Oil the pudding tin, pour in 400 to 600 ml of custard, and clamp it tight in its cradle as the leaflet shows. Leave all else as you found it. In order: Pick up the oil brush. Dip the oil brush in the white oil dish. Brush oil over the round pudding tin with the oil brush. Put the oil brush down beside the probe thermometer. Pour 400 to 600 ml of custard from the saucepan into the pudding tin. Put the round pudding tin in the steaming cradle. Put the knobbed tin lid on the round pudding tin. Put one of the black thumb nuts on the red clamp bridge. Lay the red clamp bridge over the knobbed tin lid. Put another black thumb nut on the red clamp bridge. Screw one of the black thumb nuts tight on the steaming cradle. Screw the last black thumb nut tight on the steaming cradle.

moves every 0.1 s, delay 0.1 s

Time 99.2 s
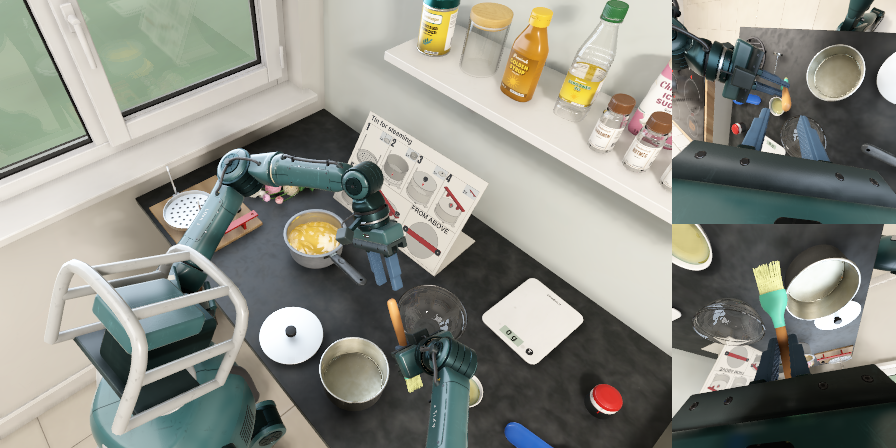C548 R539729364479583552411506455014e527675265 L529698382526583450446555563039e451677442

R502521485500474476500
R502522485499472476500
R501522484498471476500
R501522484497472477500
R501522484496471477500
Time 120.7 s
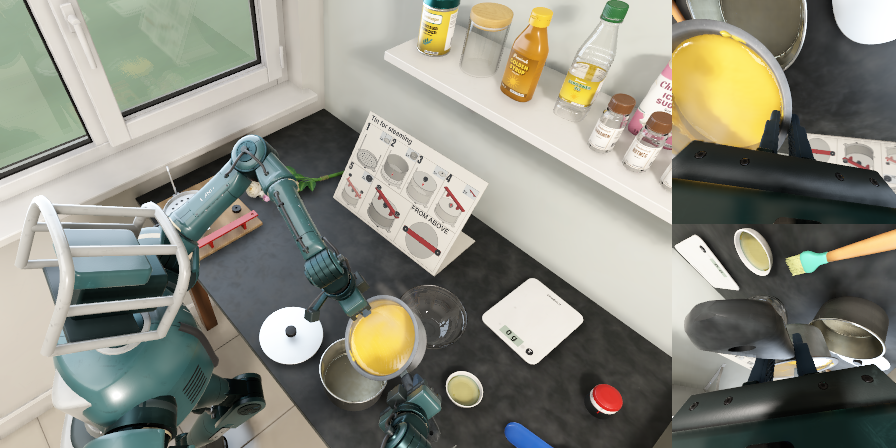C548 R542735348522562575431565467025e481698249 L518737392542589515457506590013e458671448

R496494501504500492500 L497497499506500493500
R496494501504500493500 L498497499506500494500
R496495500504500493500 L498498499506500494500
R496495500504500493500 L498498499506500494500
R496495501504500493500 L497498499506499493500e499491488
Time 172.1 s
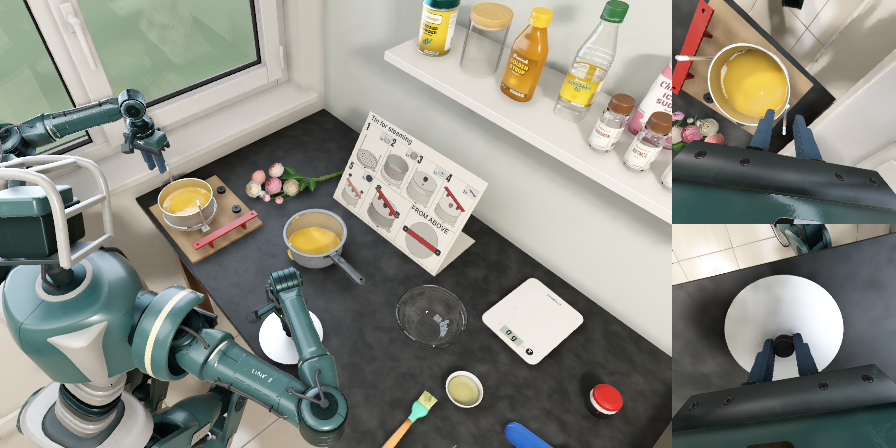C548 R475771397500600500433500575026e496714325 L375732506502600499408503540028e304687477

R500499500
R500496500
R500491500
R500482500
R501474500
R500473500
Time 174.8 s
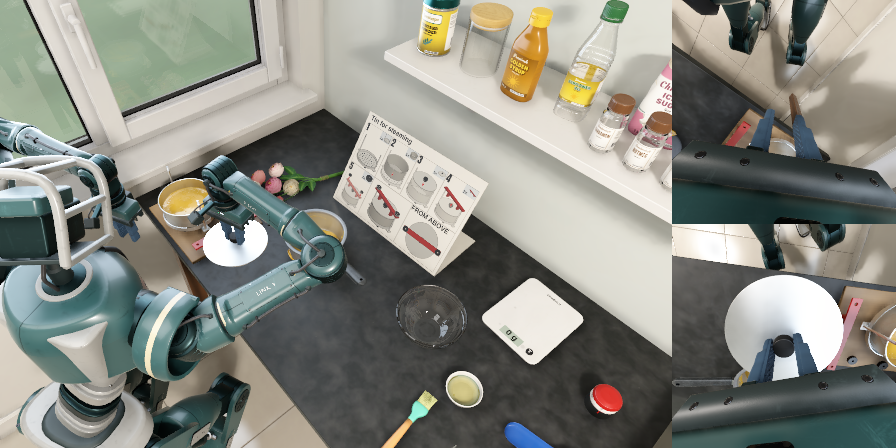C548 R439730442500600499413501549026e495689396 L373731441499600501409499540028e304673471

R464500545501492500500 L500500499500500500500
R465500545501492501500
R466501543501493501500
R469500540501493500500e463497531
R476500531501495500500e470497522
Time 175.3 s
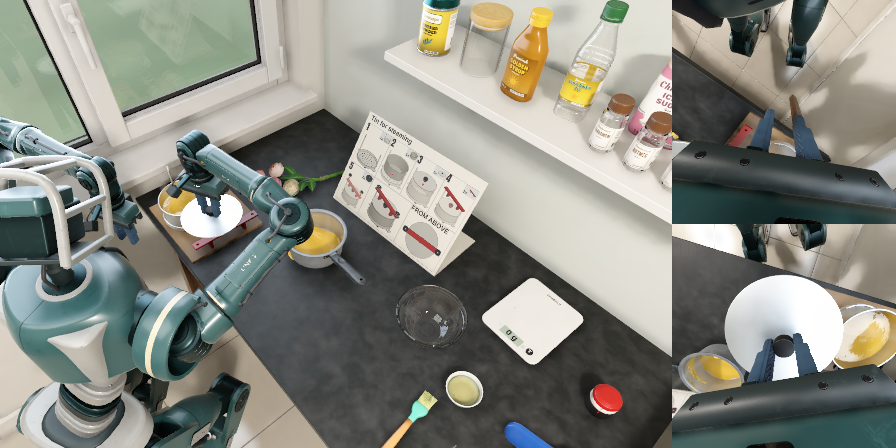C548 R420731465500600499407500537026e477688419 L373731440499600501409499541028e305673471

R485500521501496500500e480499514
R494500511e491501506
R498500504e497500502
hold
hold
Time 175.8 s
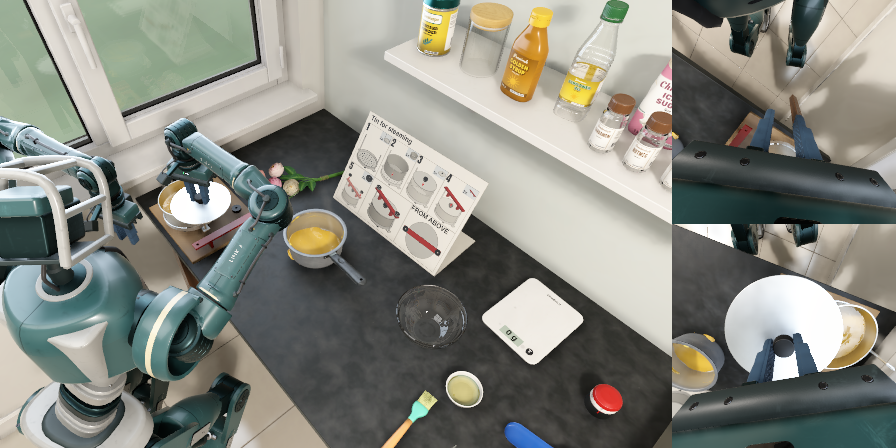C548 R412731475501600500405500531026e467687425 L373731440499600500409499541028e305673471

R496500507
R489500514
R481501523499500500500
R477501529
R474501533500500501500
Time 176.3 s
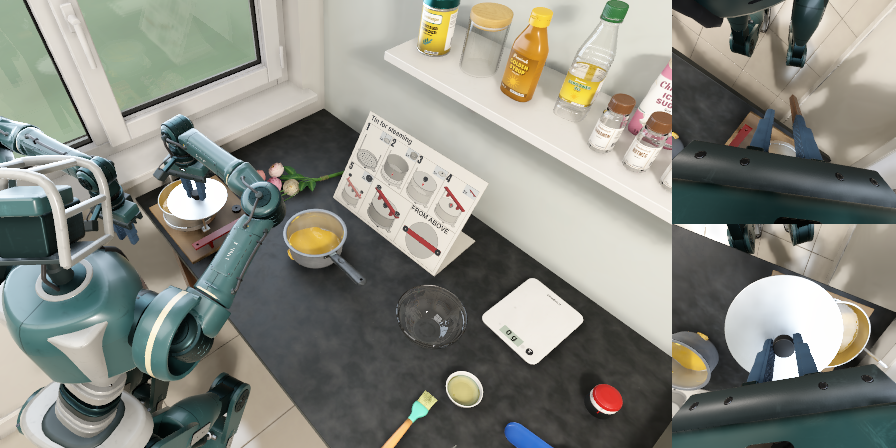C548 R408731480500600499405501531026e461687429 L373731440499600501409499541028e305673471

R474500533
R475501532
R476502531500500500500
R482505524
R489510514
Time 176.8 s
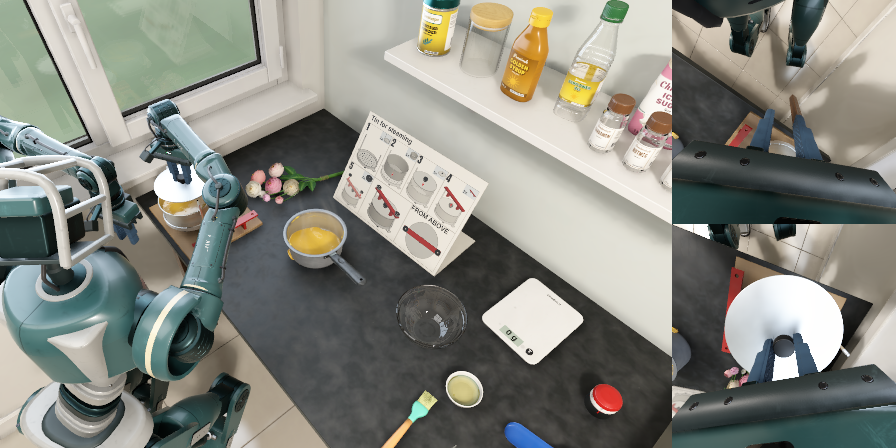C548 R395731496499600498405500531026e438690437 L373731440499600501409499541028e305673471

R496518506
R499525502
R500527501
R500525500
R500518500
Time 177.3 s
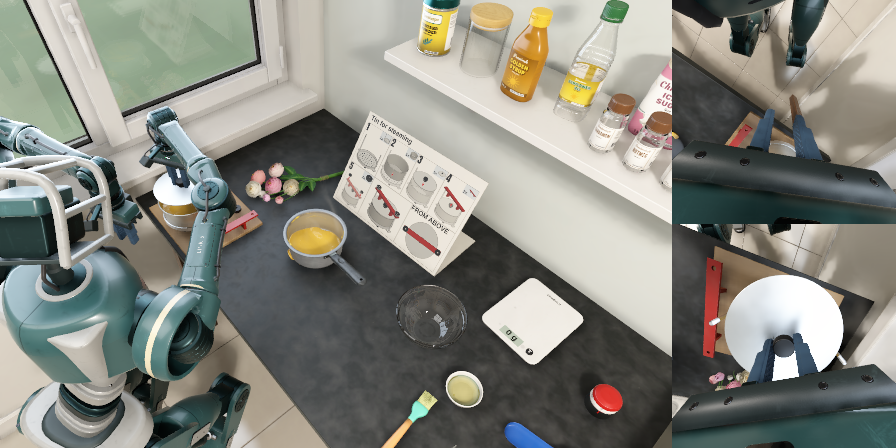C548 R392741500500600499405500532026e433695439 L373731440499600501409499541028e305673471

R500511500
hold
hold
hold
R500500500
R500502500
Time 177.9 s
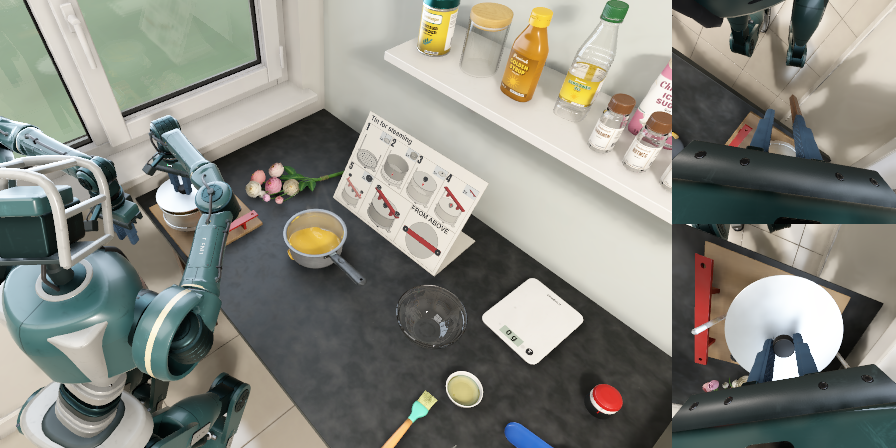C548 R392747500500600499405500531026e434698439 L373731440499600501409499541028e305673471

R500504500
R500505500
R500504500
R500504500
R500504500
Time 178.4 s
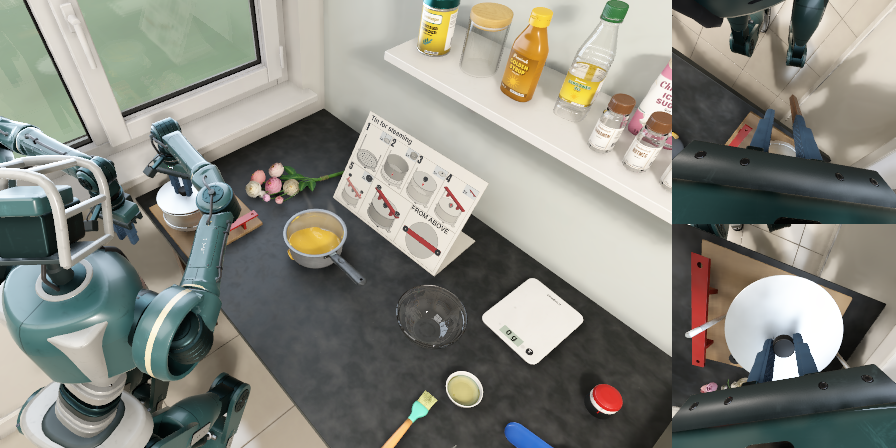C548 R392749500500600499405500531026e435699439 L373731440499600501409499541028e305673471

R500505500
R500504500
hold
R500504500
hold
hold
R500500500
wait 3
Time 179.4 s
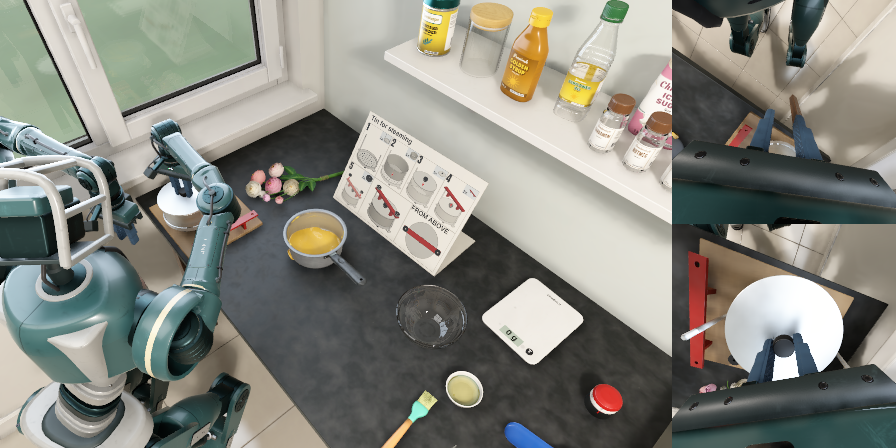C548 R392750500500600499405500531026e435699439 L373731440499600500409499541028e305673471

R500500500500500500520
hold
hold
hold
hold
hold
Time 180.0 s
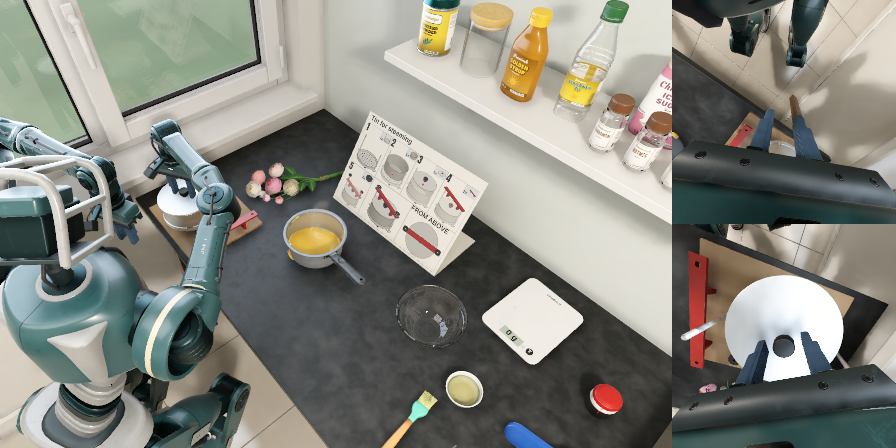C548 R392750500500600499405500531046e435699439 L373731440499600501409499541028e305673471

R500499500
R500496500
R502489500500501501500
R507478501500504501500
R516471503500510500500
R527470506500516499500
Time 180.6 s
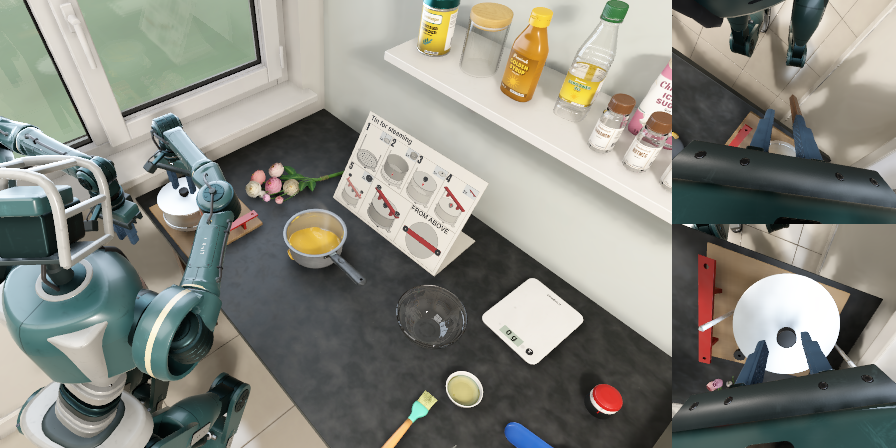C548 R394743500499600499406500535046e435697439 L373731440499600501409499541028e305673471

R538476508500522500500
R547486509500525500500
R550498510500527500500
R546513509500528499500
R539525508500527499500
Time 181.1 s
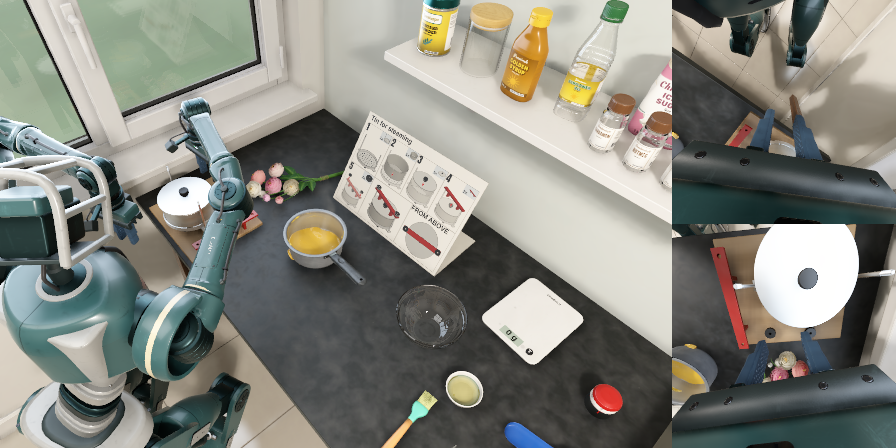C548 R416736505499600499429500570046e443692437 L373731440499600501409499541028e305673471

R531536506500526500500
R523537505501523500500
R515530503501516500500
R509518502500510500500
R503508501
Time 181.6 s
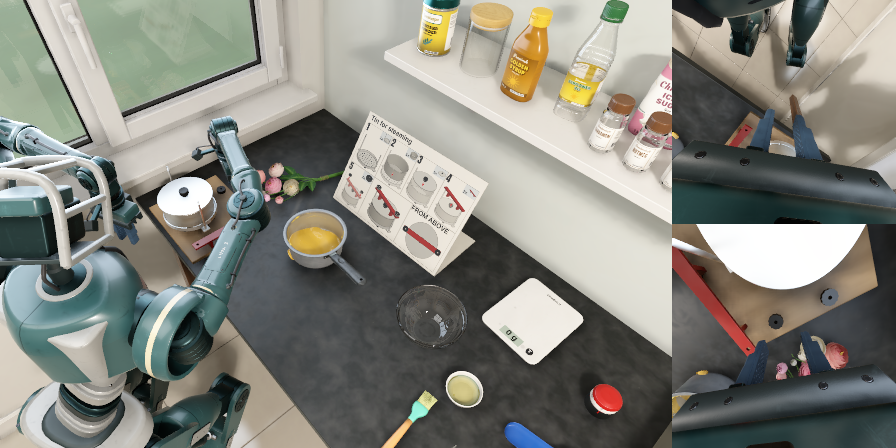C548 R429752507499600500461499592046e452700436 L373731440499600501409499541028e305673471

R500502500
hold
hold
R499507498
R498516495500500499500
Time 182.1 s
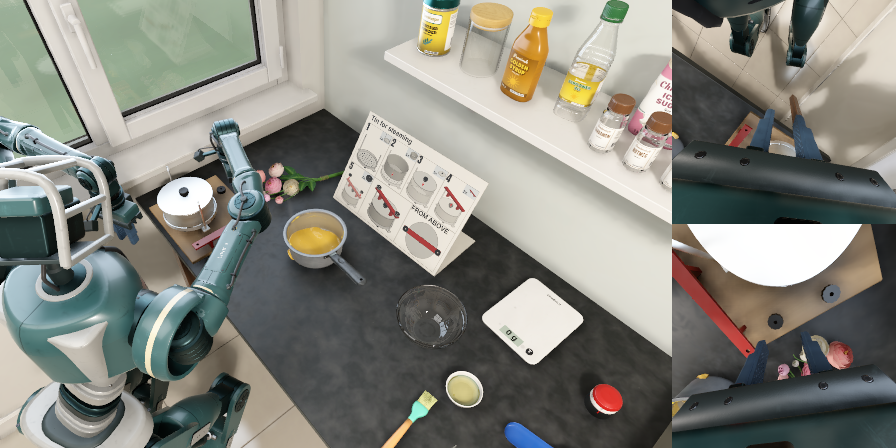C548 R429753507499600500463500593046e453701436 L373731440499600501409499541028e305673471

R497526492
R497530491
R498528493
R499524495
R499517498
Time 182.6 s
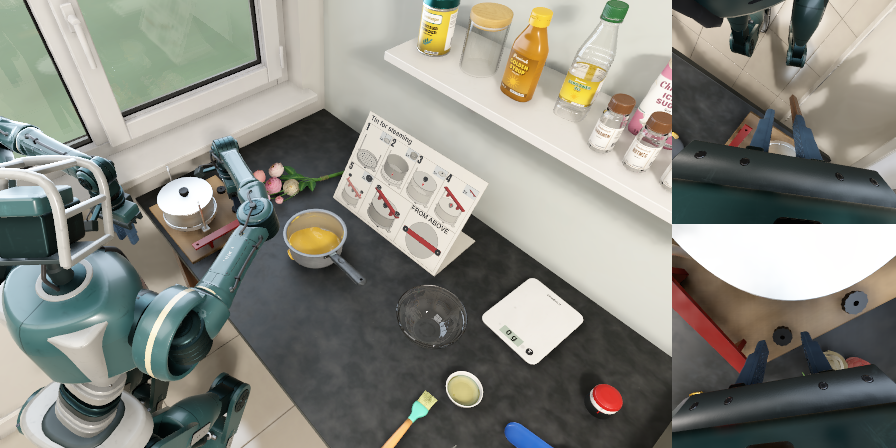C548 R428766504500600500463500593046e457707435 L373731440499600501409499541028e305673471

R499512499
R499506500
hold
hold
R500500500500500500460
R500500500500500500460
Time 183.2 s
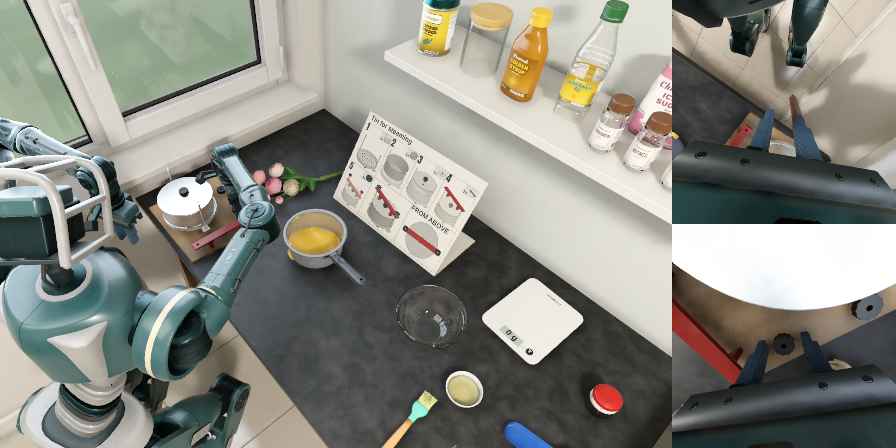C548 R428771503500600500463500593046e458709435 L373731440499600501409499541028e305673471

R500500500500500500460
R500499500500500500464
hold
hold
hold
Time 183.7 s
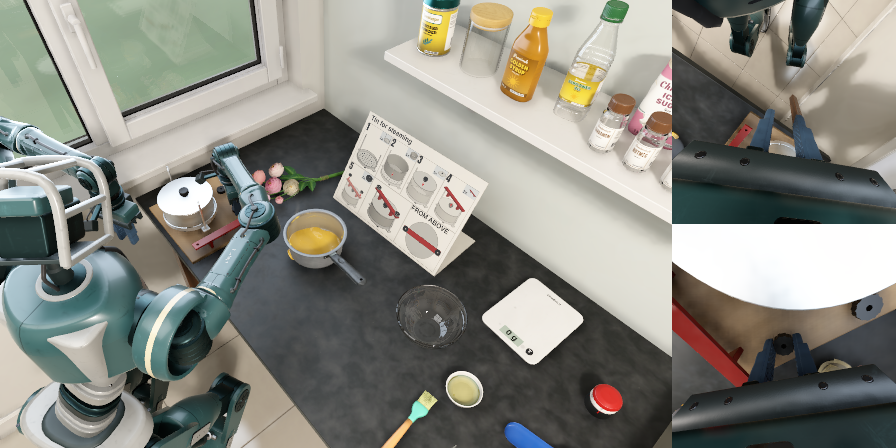C548 R428771503500600500463500593025e458709435 L373731440499600501409499541028e305673471

R500496500
R500489500
R500477500
R500468500
R501469500
R501476500
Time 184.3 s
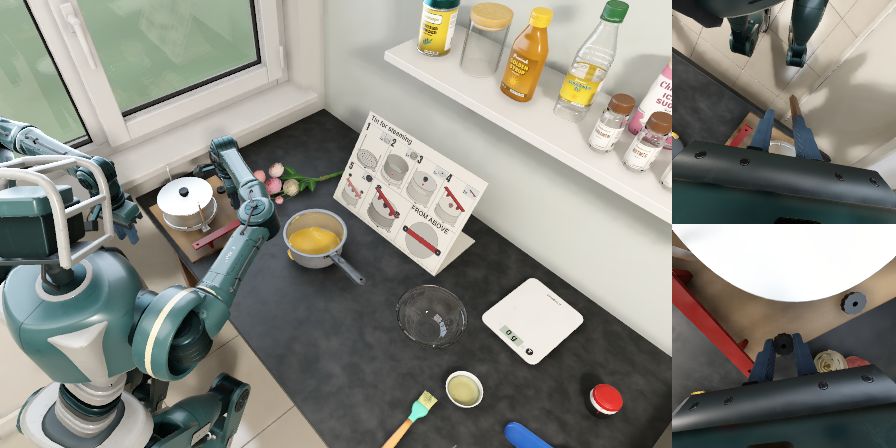C548 R428762503500600500463500593025e458705434 L373731440499600501409499541028e305673471

R500487500
hold
hold
R500500500
R500500499
R503498494500497500500
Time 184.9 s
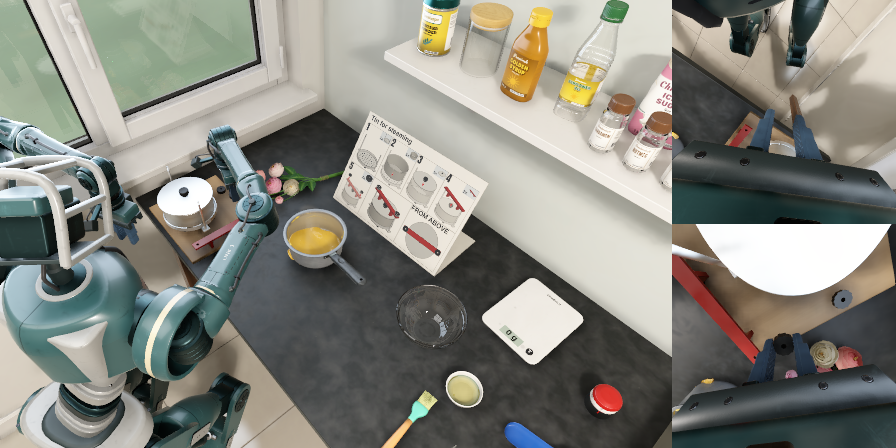C548 R428756503500600500463500593025e457702434 L373731440499600501409499541028e305673471

R508497486500493500500 L501500501500500500512
R515494475500487500500 L507500505500501500500
R520491465500482500500 L514500510500503500500
R523489459500479500500 L526500518500506500500
R524488455499478500500e541491467 L536500526500508500500
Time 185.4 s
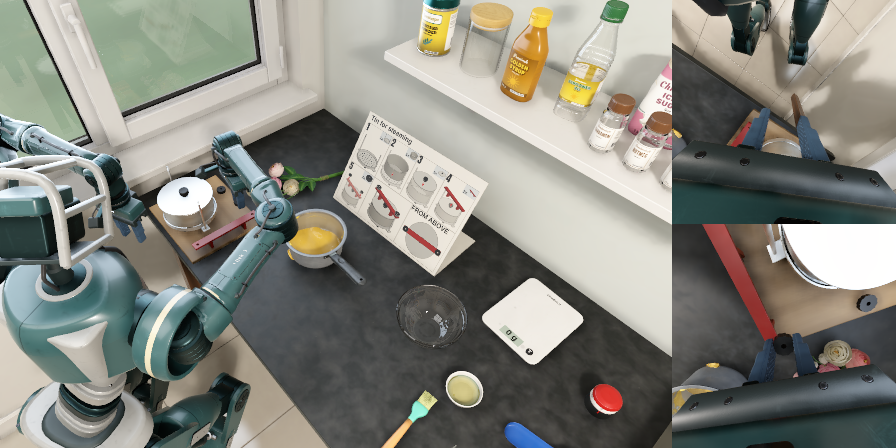C548 R434753492500600501445499583025e469700428 L377731443499600500410499544040e307673472

R524489455499477500500e537491465 L542500531500509500500
R525489455499477500500 L545500533500510500500
R525489455499477500500 L546500533501510500500
R525488455499477500500 L546500534501510500500
R524489455499476500500 L546500534501510500500e539506499
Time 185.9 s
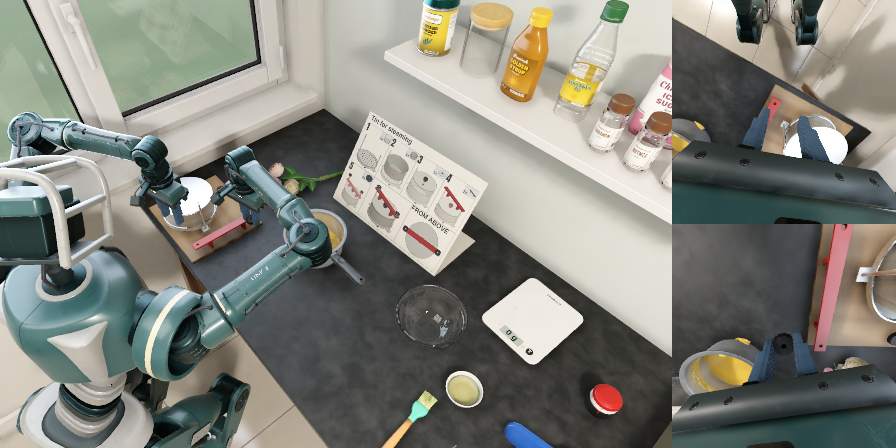C548 R447747469500600501416500555025e489697410 L399731459499600500418499558040e324677476

R524488455499477500500 L546501534500510499500e539506497
R524489457499478500500 L542505531501510499500
R522490460499479500500 L538511528501510499500
R517492470499484500500 L528522520501510500500
R511495480499490500500 L518532513501509500500
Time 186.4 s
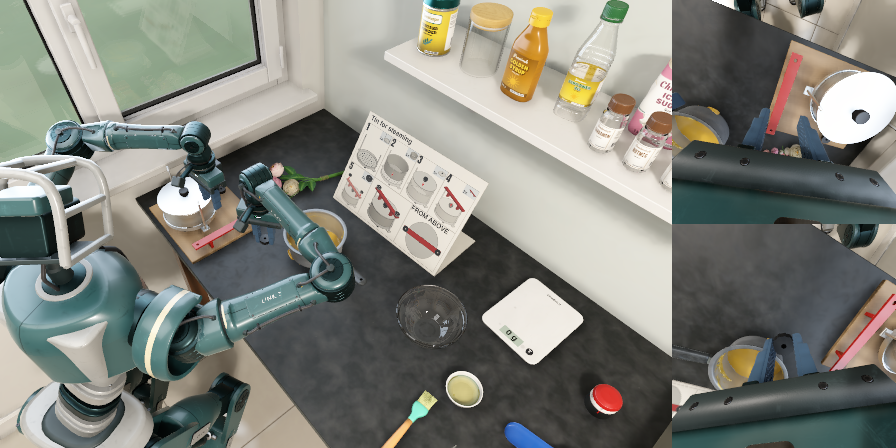C548 R458742447500600501402500518025e501698388 L420734475499600500430499571040e344682475

R505497490500495500500 L510532508500507499500
R502499497500498500500 L505523504500504499500
L502511501
L500504500
hold
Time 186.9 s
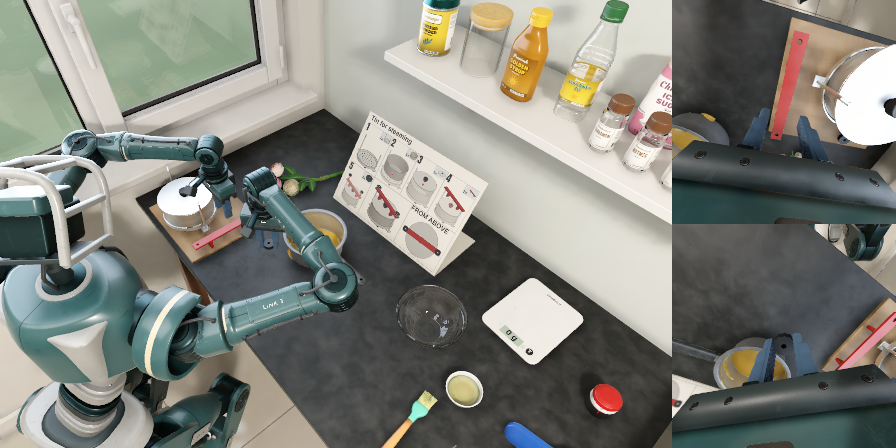C548 R460741443500600501401500512025e502698382 L424746477499600501437499577040e349690476

hold
L500508500
L499518500e499506502
L498530500e497512504
L498535501499500499500e498516505
L499534500e499515504
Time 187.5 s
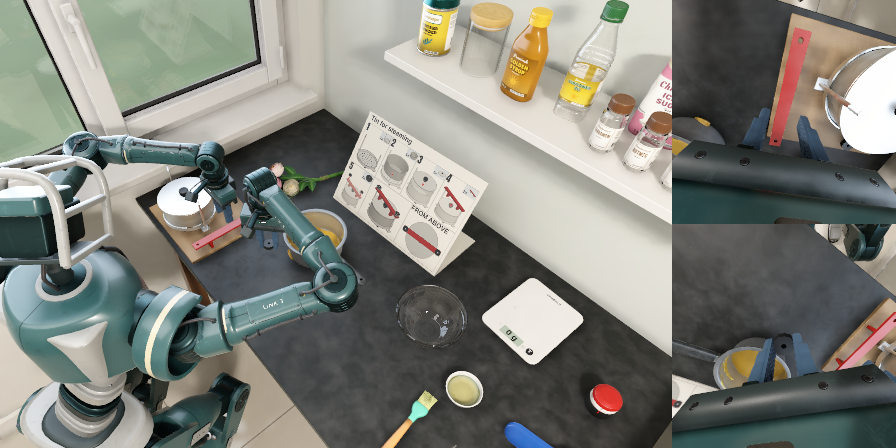C548 R460741443500600500401500512025e502698383 L424752477499600501436499577040e349692477

L500527500
L500519500
L500512500
L499507500
hold
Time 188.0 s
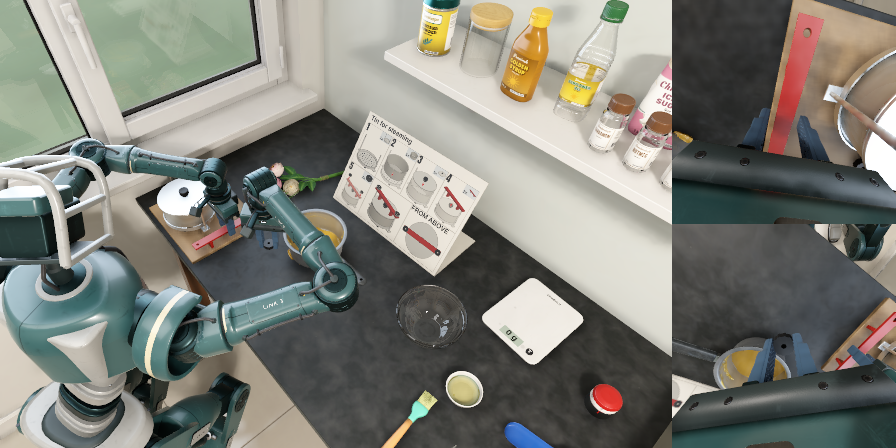C548 R460741443500600500401500512025e502698383 L423765478500600500437500577040e349699478

hold
L500499500500500500461
hold
hold
hold
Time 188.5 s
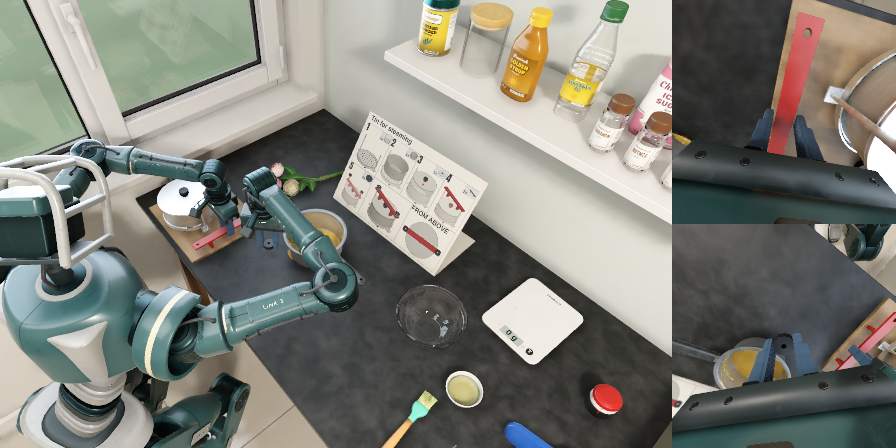C548 R460741443500600500401500512025e502698383 L423766477500600500437500577025e349699478

hold
L500496500
L500491500
L500481500
L500474500
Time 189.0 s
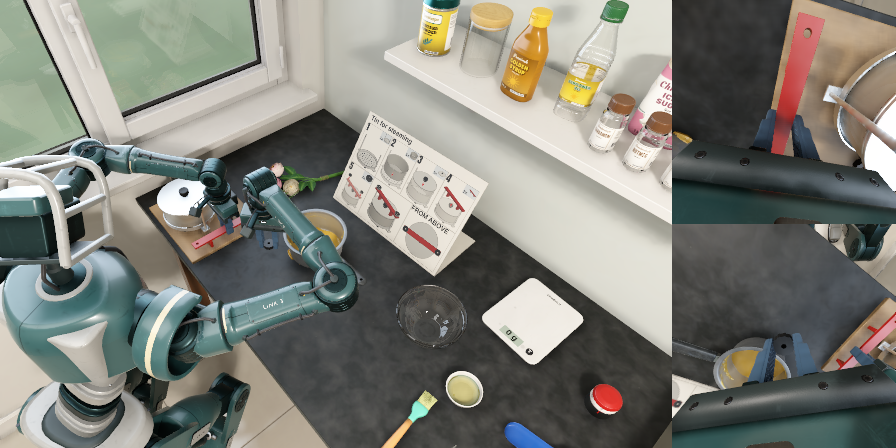C548 R460741443500600500401500512025e502698383 L423764478500600500437500577023e348698478

L501473500
L500479500
L500488500
L500495500
hold
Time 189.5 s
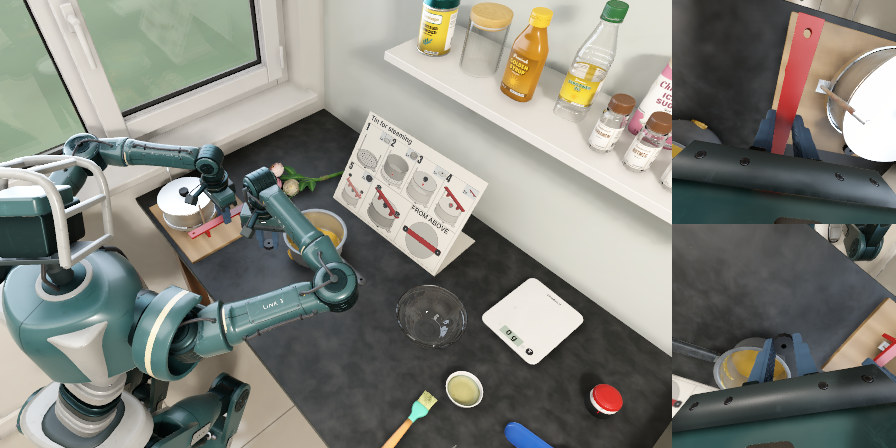C548 R460741443500600500401500512025e502698383 L423753477500600500437500577023e348694477

hold
L500493500500496500500
L499483500500490500500e499488497
L498468500500481500500e498479494
L497457500500474500500
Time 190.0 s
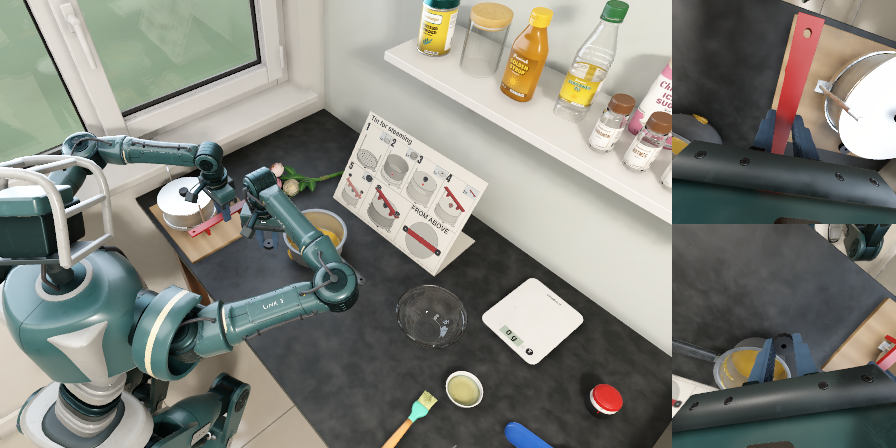C548 R460741443500600500401500512025e502698383 L423750478500600500432500573023e348691477

L497450500500469500500
L494451501500468500500
L484461501500468500500e486476494
L472472503499467500500e473479499
L459485505499466500500e460484503
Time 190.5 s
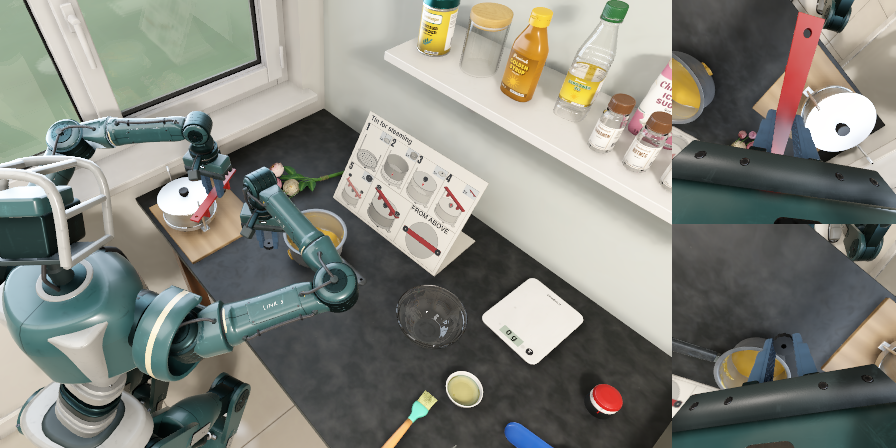C548 R461741443500600500401500512025e502699383 L420728478500600501404500528023e345679473

L451495507499466500500e451490504
L447499507500467500500
L446499506500467500500
L447500506499468501500
L452500506499470501500
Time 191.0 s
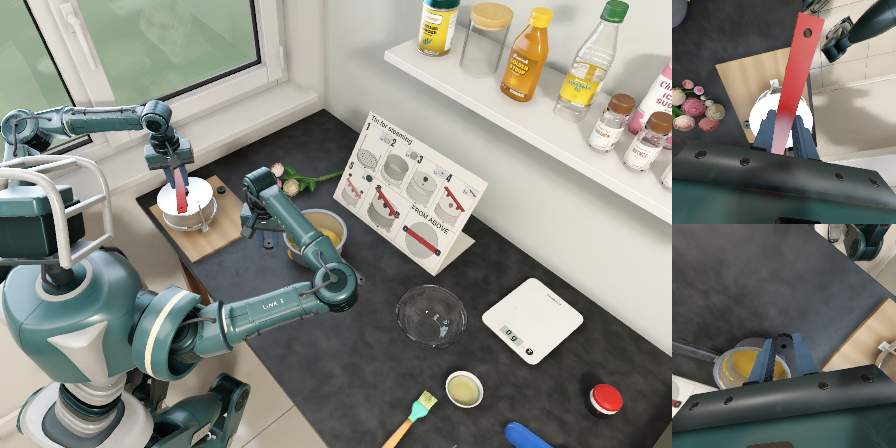C548 R460741443500600500401500512025e502698382 L395724481501600501405501469023e320673474

L464500504500477501500e466498493
L476500502500485500500e477498494
L488500501500493500500
hold
hold
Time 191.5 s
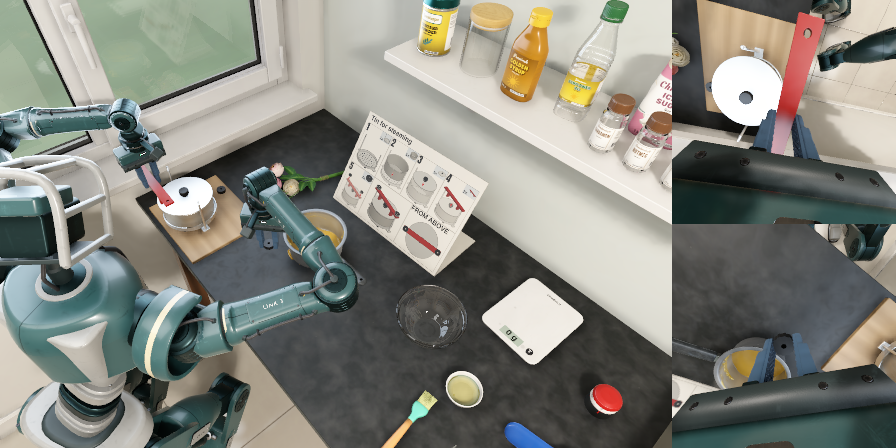C548 R460741443500600501401500512025e502698382 L378724483500600500422500437023e304673471

hold
L504501506
L508504511
L512508518
L515509522500499500500
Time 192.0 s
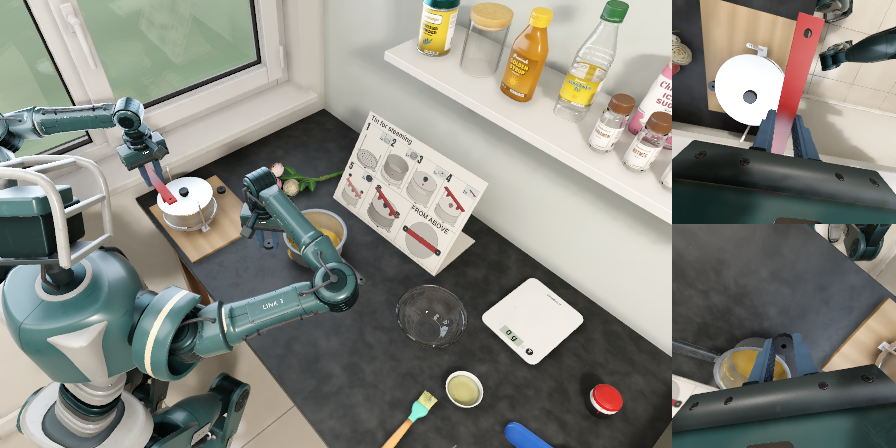C548 R460741443500600500401500512025e502698383 L380725486500600500422500437023e306674472

L517510525
L517510524
L516511523
L514512519e518505504
L509514512
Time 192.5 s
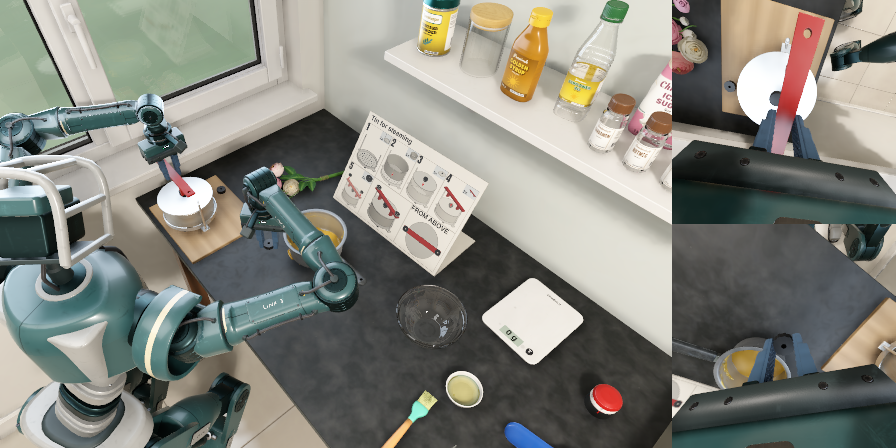C548 R460741443500600500401500512025e502698383 L389730498500600500423500437023e316678476

L504515506
L500513502
L500510500
hold
L500502500
